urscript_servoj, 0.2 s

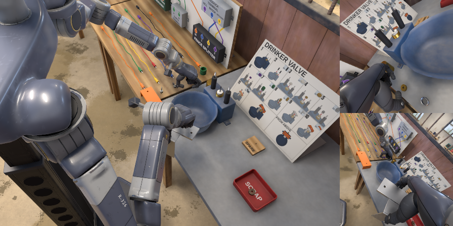R joints 57 51 -95 127 42 -73 20, 364 -65 233, 0 0 -100, 71 71 0, 83, tips 15 -2 125, 24 96 126, 6 96 125, -10 43 56, -22 42 51. L joints 65 62 -116 77 54 -25 16, 518 281 43, 0 0 -100, -95 31 0, 21, tips 17 -22 107, 17 -72 108, 7 -43 74, -10 -40 66, -21 -39 59. Torso joints 720. Base. Camera 215 -581 978, 15 61 -78, 97 -25 -1
servoj([1.0001, 0.8978, -1.6612, 2.2135, 0.7415, -1.2826, 0.3561]) # right
rq_move(35) # right
set_thumb([0.015, -0.002, 0.125]) # right
set_index([0.024, 0.096, 0.126]) # right
set_middle([0.006, 0.096, 0.125]) # right
set_ring([-0.010, 0.043, 0.056]) # right
set_little([-0.022, 0.042, 0.051]) # right
servoj([1.1266, 1.0853, -2.0215, 1.3456, 0.9505, -0.4353, 0.2737]) # left
rq_move(200) # left
set_thumb([0.017, -0.022, 0.107]) # left
set_index([0.017, -0.072, 0.108]) # left
set_middle([0.007, -0.043, 0.074]) # left
set_ring([-0.010, -0.040, 0.066]) # left
set_little([-0.021, -0.039, 0.059]) # left
set_torso([0.720])
set_base([0.000, 0.000, 0.0000])

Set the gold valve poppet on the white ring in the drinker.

servoj([0.9989, 0.8990, -1.6593, 2.2140, 0.7427, -1.2837, 0.3566]) # right
rq_move(74) # right
set_thumb([0.017, 0.037, 0.123]) # right
set_index([0.022, 0.075, 0.127]) # right
set_middle([0.005, 0.078, 0.124]) # right
set_ring([-0.010, 0.044, 0.055]) # right
set_little([-0.021, 0.041, 0.051]) # right
servoj([1.1098, 1.0484, -2.0326, 1.2861, 0.9513, -0.3970, 0.2505]) # left
rq_move(204) # left
set_thumb([0.017, -0.024, 0.106]) # left
set_index([0.017, -0.070, 0.107]) # left
set_middle([0.007, -0.044, 0.073]) # left
set_ring([-0.010, -0.040, 0.065]) # left
set_little([-0.021, -0.039, 0.060]) # left
set_base([0.000, 0.000, 0.0001])
